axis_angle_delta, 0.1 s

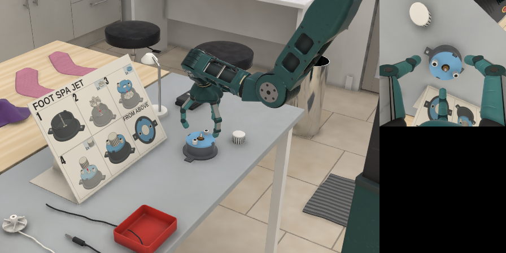R 505 -28 93, 1 -1 -100, -25 97 -1, 100, tips 0 -58 152, 50 29 153, -50 29 152. Base. Camera -461 1026 899, 61 -62 -50, -71 -71 2

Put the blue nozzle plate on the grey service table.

position: 0.5 1.2 -2.2; rotation: 0.22 0.25 -0.94 1.8; gripper: 10.0; thumb: 0.0 0.0 0.0; index: 0.0 0.0 0.0; middle: 0.0 0.0 0.0
base: 0.0 0.0 0.0
